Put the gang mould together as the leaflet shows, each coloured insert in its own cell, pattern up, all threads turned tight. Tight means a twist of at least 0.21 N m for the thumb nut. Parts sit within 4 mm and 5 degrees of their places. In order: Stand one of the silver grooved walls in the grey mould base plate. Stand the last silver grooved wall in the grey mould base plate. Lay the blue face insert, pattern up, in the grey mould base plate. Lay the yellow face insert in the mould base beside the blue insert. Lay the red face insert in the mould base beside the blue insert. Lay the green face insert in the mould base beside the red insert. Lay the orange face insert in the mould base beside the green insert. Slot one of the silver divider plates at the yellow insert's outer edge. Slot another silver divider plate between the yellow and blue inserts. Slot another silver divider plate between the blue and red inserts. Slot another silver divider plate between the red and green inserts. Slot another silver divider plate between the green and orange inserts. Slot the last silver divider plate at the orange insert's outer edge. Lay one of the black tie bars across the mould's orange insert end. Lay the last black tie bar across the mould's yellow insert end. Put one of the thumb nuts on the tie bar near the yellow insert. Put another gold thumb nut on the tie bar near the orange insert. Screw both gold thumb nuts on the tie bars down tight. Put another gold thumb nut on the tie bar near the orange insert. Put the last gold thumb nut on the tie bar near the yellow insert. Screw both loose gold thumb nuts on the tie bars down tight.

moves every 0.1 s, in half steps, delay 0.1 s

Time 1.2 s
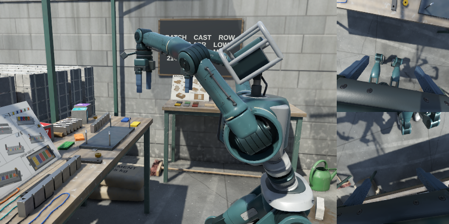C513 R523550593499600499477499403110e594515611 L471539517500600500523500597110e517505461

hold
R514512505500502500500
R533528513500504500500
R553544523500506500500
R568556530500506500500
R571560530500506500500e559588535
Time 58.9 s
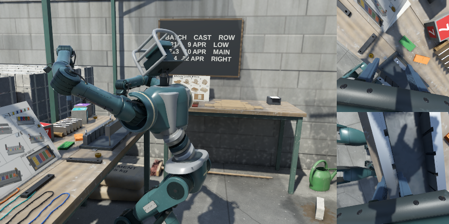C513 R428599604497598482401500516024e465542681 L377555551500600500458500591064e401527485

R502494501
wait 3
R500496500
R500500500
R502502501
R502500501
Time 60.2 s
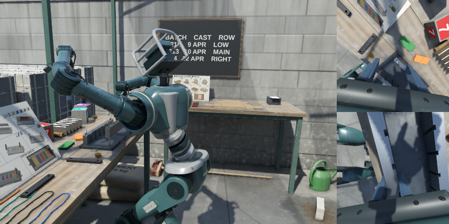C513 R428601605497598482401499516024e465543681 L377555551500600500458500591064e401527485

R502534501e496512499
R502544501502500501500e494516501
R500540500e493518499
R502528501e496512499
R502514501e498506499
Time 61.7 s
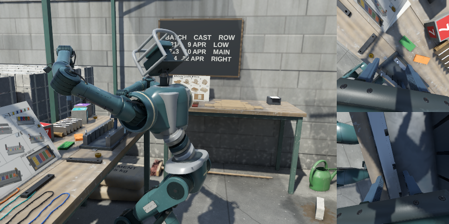C513 R428613605496598482401499516057e463548681 L377555551500600500458500591064e401528485

R500446500
R501428506e516460499
R499422517502498501500e525458504
R496430548503498500500
R494446579504498498500
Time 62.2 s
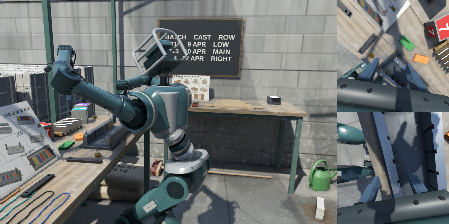C513 R428598606495598483401498515064e467541682 L377555551500600500458500591064e401527485

R493468601504500498500
R492484605504500498500
R491496607507498498500
R492500608507498498500
R492502608506498499500e547512521
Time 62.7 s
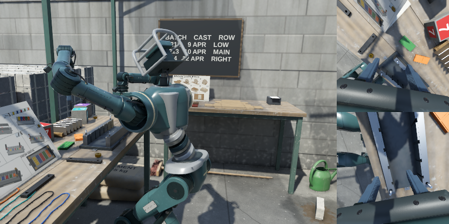C513 R426590632497599487401499514064e482543691 L377555551500600500458500591064e401528485

R491502609506498499500e543506516
R491500607507500498500
R492500608507500498500
R491502609506498499500
R491502609506498499500
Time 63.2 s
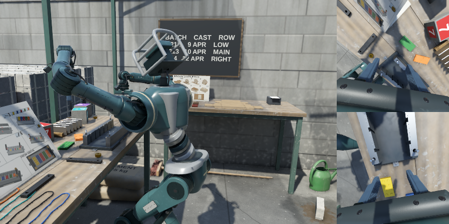C513 R423590662498600492401499513064e493546696 L377555551500600500458500591064e401528485

R491500607506498499500
R492500605506500499500
R490504604506500499500
R490512604507498498500
R490528601507498498500e487502497
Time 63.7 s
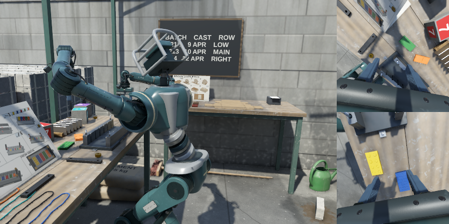C513 R421591692499600496401500512064e495549697 L378555551500600500458500591064e401528485

R491544589506498499500
R492552559
R495550526
R497532508
R499510502
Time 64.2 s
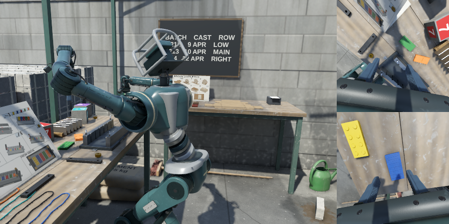C513 R419602711500600499401500510064e492552697 L377555551500600500458500591064e401527485

R500500500502500501500
hold
hold
R495524504500500500497
R489548507500500500497
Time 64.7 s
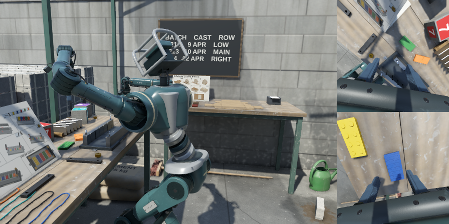C513 R419603712500600500401500510064e493553697 L377555551500600500458500591064e401527485

R492564507
R496564502
R499550502
R500534500
R500526500
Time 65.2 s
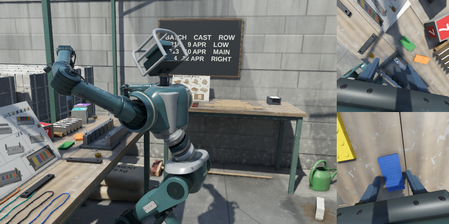C513 R418618713500600500401500510061e491558697 L377555551500600500458500591064e401527485

R500522500
R500514500
hold
hold
R500502500500500500460
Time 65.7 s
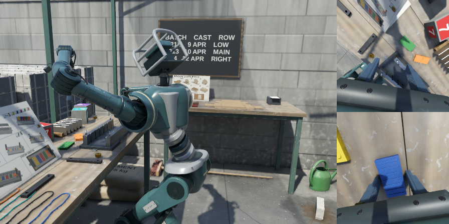C513 R418622713500600500401500510061e491560697 L378555551500600500458500591064e401527485

R500502500500500500460
R500502500500500500460
R500502500500500500460
R500502500500500500490
R500502500500500500490
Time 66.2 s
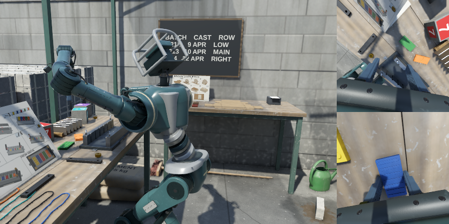C513 R418622713499600500401499510048e491560697 L378555551500600500458500591064e401527485

R500486500500500500490
R500458497
R499426489500496500500
R498408476500492500500
R498404460500486500500
R496412444500478497500e496458492
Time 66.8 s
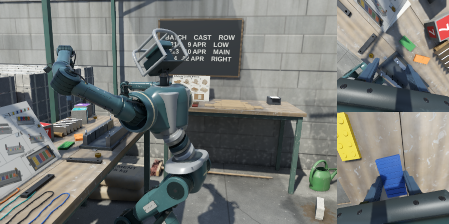C513 R417608710499600500400499507048e492555697 L377555551500600500458500591064e401527485

R495428425500472497500
R493444414500470500500
R494458407500468500500
R495468402498464499500
R493478398498464499500
